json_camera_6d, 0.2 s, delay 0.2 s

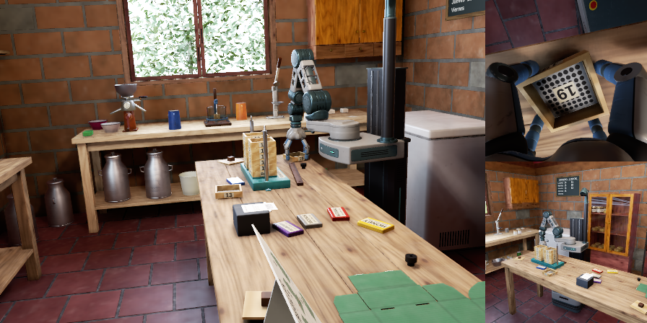R 305 -37 2487, 5 97 22, -74 19 -65, 122, tips 0 -70 157, 71 0 158, 0 71 157, -71 0 158. Base. Camera 567, -5 -97 -22
{"arm": {"position": [0.305, -0.037, 2.487], "rotation": [0.673, 0.133, -0.728, -0.738, 0.186, -0.649], "gripper": 0.122, "thumb": [0.000, -0.070, 0.157], "index": [0.071, 0.000, 0.158], "middle": [0.000, 0.071, 0.157], "ring": [-0.071, 0.000, 0.158]}, "base": [0.000, 0.000, 0.000]}

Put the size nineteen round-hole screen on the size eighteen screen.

{"arm": {"position": [0.305, -0.035, 2.487], "rotation": [0.673, 0.134, -0.727, -0.738, 0.187, -0.648], "gripper": 0.103, "thumb": [0.000, -0.058, 0.158], "index": [0.052, 0.000, 0.158], "middle": [0.000, 0.053, 0.157], "ring": [-0.052, 0.000, 0.158]}, "base": [0.000, 0.000, 0.000]}
